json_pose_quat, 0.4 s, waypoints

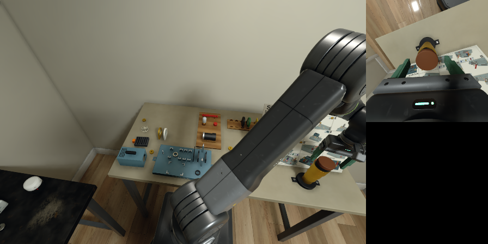R 361 -497 176, -1 -1 -100, 22 98 -1, 90. Base. Camera -88 11 751, 70 12 -70, 17 -99 0
{"arm": {"position": [0.361, -0.497, 0.176], "rotation": [0.004, -0.109, -0.994, 0.005], "gripper": 0.090}, "base": [0.000, 0.000, 0.000]}

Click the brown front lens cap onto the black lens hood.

{"arm": {"position": [0.361, -0.496, 0.244], "rotation": [0.000, -0.110, -0.994, 0.006]}}
